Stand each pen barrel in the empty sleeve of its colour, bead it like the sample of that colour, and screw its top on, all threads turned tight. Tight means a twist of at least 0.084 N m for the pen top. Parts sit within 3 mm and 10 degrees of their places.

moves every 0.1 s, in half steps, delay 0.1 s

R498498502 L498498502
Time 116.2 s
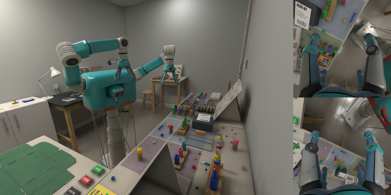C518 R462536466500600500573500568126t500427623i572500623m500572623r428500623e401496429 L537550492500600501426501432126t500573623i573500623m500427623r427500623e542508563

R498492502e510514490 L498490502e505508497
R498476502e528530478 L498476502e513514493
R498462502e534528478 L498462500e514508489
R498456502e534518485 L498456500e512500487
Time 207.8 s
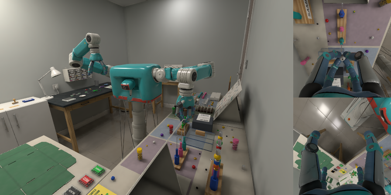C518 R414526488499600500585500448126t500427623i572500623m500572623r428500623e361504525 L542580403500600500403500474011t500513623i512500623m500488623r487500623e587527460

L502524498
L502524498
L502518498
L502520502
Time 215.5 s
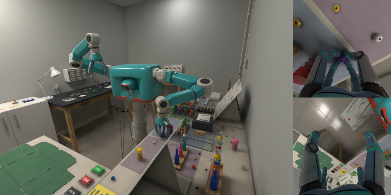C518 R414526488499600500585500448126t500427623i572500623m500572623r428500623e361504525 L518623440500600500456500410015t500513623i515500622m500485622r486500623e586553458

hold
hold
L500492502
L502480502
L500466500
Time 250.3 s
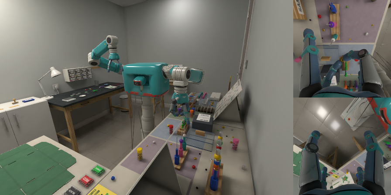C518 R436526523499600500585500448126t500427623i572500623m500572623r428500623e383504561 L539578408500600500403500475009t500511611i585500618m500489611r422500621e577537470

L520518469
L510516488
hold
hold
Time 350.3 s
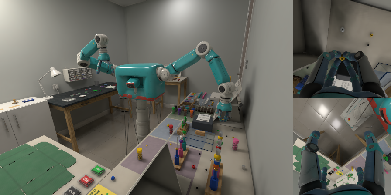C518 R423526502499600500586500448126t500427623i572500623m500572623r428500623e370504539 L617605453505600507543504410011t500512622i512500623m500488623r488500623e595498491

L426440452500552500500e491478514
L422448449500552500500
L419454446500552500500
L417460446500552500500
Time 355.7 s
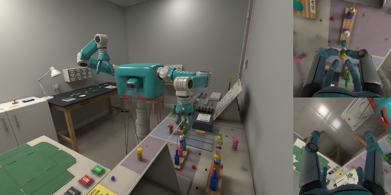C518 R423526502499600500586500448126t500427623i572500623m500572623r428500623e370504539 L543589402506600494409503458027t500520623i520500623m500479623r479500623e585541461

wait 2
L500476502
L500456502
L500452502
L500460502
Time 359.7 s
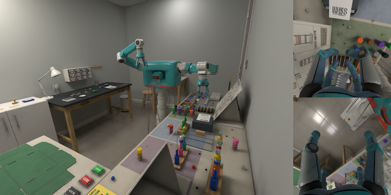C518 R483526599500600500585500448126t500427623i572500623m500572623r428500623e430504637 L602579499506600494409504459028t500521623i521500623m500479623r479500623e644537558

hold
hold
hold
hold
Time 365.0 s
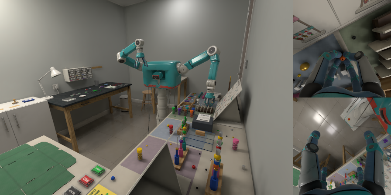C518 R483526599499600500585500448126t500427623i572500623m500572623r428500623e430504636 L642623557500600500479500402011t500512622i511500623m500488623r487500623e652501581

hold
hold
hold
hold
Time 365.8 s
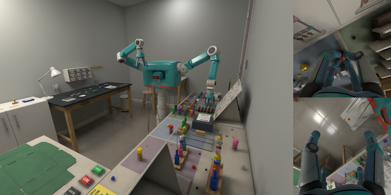C518 R482526600500600500585500448126t500427623i572500623m500572623r428500623e430504636 L642623557500600500479500402011t500512623i511500623m500488623r487500623e652501581

L500480502
L500470500
L500462500
L497446495
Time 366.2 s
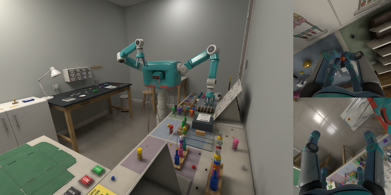C518 R483526599499600500585500448126t500427623i572500623m500572623r428500623e430504636 L642619557500600500479500402011t500512623i511500623m500488623r487500623e650498582

L491432488
L486426481
L482430475
L485446479
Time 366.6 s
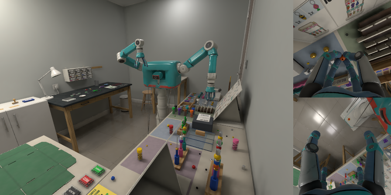C518 R483526599499600500585500448126t500427623i572500623m500572623r428500623e430504636 L640608555500600500479500402011t500512623i511500623m500488623r487500623e647489589

L491464486
L496480493
hold
L500498500
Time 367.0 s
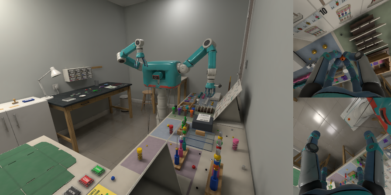C518 R483526599499600500585500448126t500427623i572500623m500572623r428500623e430504636 L637597551500600500479500402011t500512623i511500623m500488623r487500623e646485593

hold
Li490501495r510501495
B503500500
B510500500
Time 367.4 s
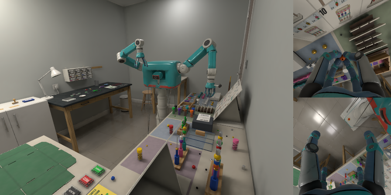C518 R483526599499600500585500448126t500427623i572500623m500572623r428500623e430504636 L637597551500600500479500402011t500512623i511500623m500488623r487500623e646485593

B516500500
B522500500
B530500500
B536500500
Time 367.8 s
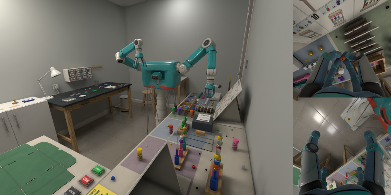C518 R480526595499600500585500448126t500427623i572500623m500572623r428500623e426504631 L635597546500600500479500402011t500512623i512500623m500488623r487500623e642485587

B541500500
B547500500
B553500499
B557500499
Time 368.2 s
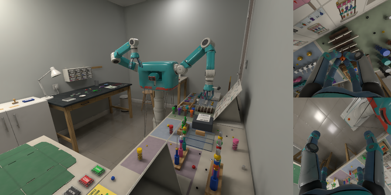C518 R469526578499600500585500448126t500427623i572500623m500572623r428500623e416504615 L624597530500600500479500402011t500512623i512500623m500488623r487500623e633485572

B560500499
B564500499
B567500499
B569500499
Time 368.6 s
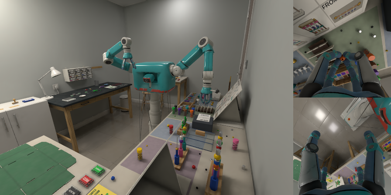C518 R455526556499600500585500448126t500427623i572500623m500572623r428500623e402504593 L610597507500600500479500402011t500512623i512500623m500488623r487500623e618485549

B571500499
B572500499
B571500499
B570500499
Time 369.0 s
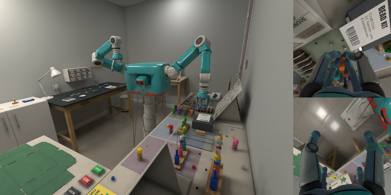C518 R441526532499600500585500448126t500427623i572500623m500572623r428500623e386504566 L596597483500600500479500402011t500512623i512500623m500488623r487500623e602485522

B569499499
Li490501496r511501495 B567499499
Li490501496r511501495 B564500502
Li490501495r510501495 B561500503
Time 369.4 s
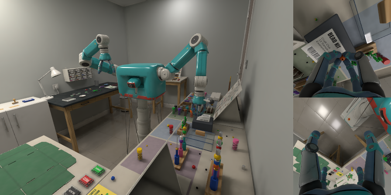C518 R424526506499600500585500447126t500427623i572500623m500572623r428500623e369504541 L578597456500600500478500402011t500512623i512500623m500488623r487500623e585485496

Li490501495r510501495 B558500503
Li490501495r510501495 B553500502
Li490501495r510501495 B548500502
Li490501495r510501495 B543500502
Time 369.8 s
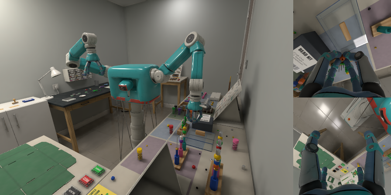C518 R408526481500600500585500447126t500427623i572500623m500572623r428500623e356504519 L563597431500600500478500402011t500512623i512500624m500488623r487500623e572485474

Li490501495r510501495 B537500502
Li490501495r510501495 B531500502
Li490501495r510501495 B524500502
Li490501495r510501495 B517500502
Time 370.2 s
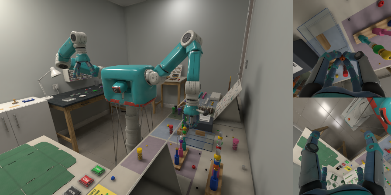C518 R399526467500600500585500447126t500427623i572500623m500572623r428500623e347504505 L554597417500600500478500402011t500512623i512500624m500488623r487500623e563485460

Li490501495r510501495 B510500501
Li490502495r510501495
Li490502495r510502495
Li490502495r510502495
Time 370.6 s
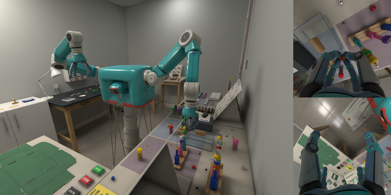C518 R397526463500600500585500448126t500427623i572500623m500572623r428500623e344504500 L551597414500600500478500402011t500512623i512500624m500488623r487500623e560485456

Li490502495r510502495
Li490502494r510502494
Li490502494r510502494
Li490502495r510502495
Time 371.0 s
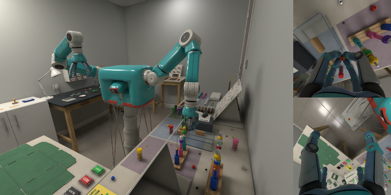C518 R397526463500600500585500448126t500427623i572500623m500572623r428500623e344504500 L552597414500600500478500402011t500512623i512500624m500488623r487500623e560485456

Li490502495r510502495
Li490502495r510502495
Li490502495r510502495
L500490500500498500500i490502495r510502495
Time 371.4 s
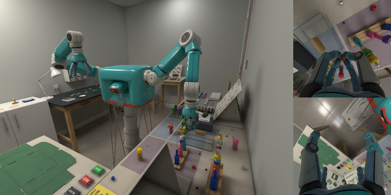C518 R397526463499600500585500448126t500427623i572500623m500572623r428500623e344504500 L552597414500600500478500402011t500512623i512500623m500488623r487500623e560485456

L500462498498492502500i490502495r510502495
L494432493498484502500i490502495r510502495
L486414481498478502500i490502495r510502495e495478544
L474412463498474502500i490502495r510502495e514498536
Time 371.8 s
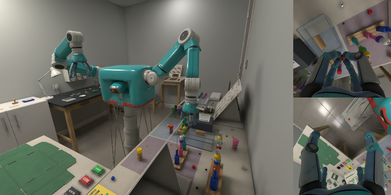C518 R397526463499600500585500448126t500427623i572500623m500572623r428500623e344504500 L551592413499600500483500401011t500512623i512500623m500488623r487500623e559482461

L461430441497474505500i490502495r510502495e529524504
L451454425497474505500i490502495r510502495e527536466
L445476416498472502500i490502495r510502495e515542437
L443492414498472502500i490502495r510502495e510552424
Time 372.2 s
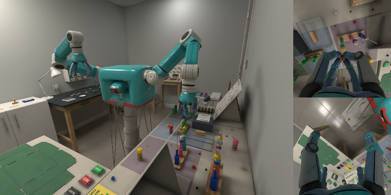C518 R397526463499600500585500448126t500427623i572500623m500572623r428500623e344504500 L544576403497600497502497400011t500512623i512500623m500488623r487500623e563485462

L444504418497476503500i490502495r510502496
L452514428497480503500i490502495r510502496
L470524453497488503500i490502495r510502495
L484526475498496500500i490502495r510502495
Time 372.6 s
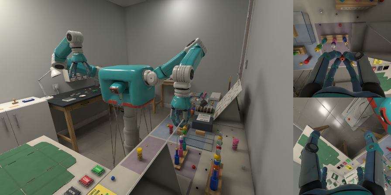C518 R397526463499600500585500448126t500427623i572500623m500572623r428500623e344504500 L531576382497600495523496403011t500512623i512500623m500488623r487500623e566500445

L492514491i490502495r510502495
L498502498498500500500i490502495r510502495
Li490502495r510502495
Li490502495r510502495
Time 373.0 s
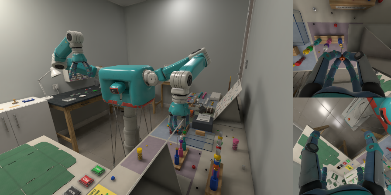C518 R397526463499600500585500448126t500427623i572500623m500572623r428500623e344504500 L529580378497600494525495403011t500512623i512500623m500488623r487500623e569509441

Li490502495r510502495
Li490502495r510502495
Li490502495r510502495
Li490502495r510502495
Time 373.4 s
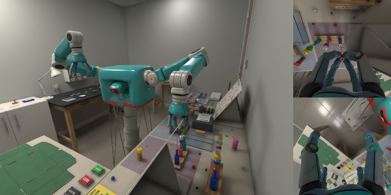C518 R397526463499600500585500448126t500427623i572500623m500572623r428500623e344504500 L529580378497600494525495403011t500512623i512500623m500488623r487500623e569509441

Li490502495r510502495
Li490502495r510502495
L500500502i490502495r510502495
L498512502503500497500i490502495r510502495
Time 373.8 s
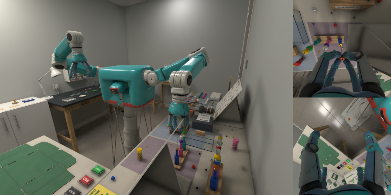C518 R397526463499600500585500448126t500427623i572500623m500572623r428500623e344504500 L529580378497600494525495403011t500512623i512500623m500488623r487500623e569509441

L497524503505500495500i490502495r510502495
L498524502i490502495r510502495
L498518502i490502495r510502495
L501516504i490502495r510502495
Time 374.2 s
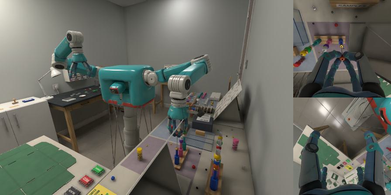C518 R397526463499600500585501448126t500427623i572500623m500572623r428500623e344505500 L528584379499600496525496403011t500512623i512500623m500488623r487500623e571518439

L502520502i490502495r510502495
L502528500i490502495r510502495
L500532500i490502495r510502495
L500532502i490502495r510502495
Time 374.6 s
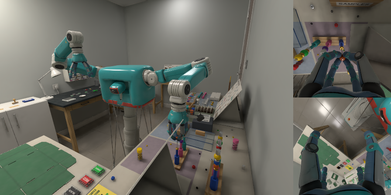C518 R397526463499600500585500448126t500427623i572500623m500572623r428500623e344504500 L528588379499600496525496403011t500512623i512500623m500488623r487500623e572522438

L500532502i490502495r510502495
L500532502i490502495r510502495
L502526500i490502495r510502495
Li490502495r510502495
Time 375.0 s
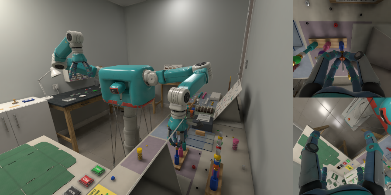C518 R397526463499600500585500448126t500427623i572500623m500572623r428500623e344504500 L528597379499600496525496403011t500512623i512500623m500488623r487500623e573527437

L500500502t500493497i490502495r510502495
L500498502i490502495r510502495
Li490502495r510502495
Lt500495498i493502497m500507497r507502497
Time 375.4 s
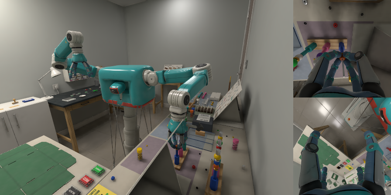C518 R397526463499600500585500448126t500427623i572500623m500572623r428500623e344504500 L528599379499600496525496403011t500512623i512500623m500488623r487500623e573528437

Lt500499499i498500499m500502499r502500499
Lt500501500i501500500m500499500r499500500
Lt500502500i502500500m500498500r498500500
Lt500503500i503500500m500497500r497500500
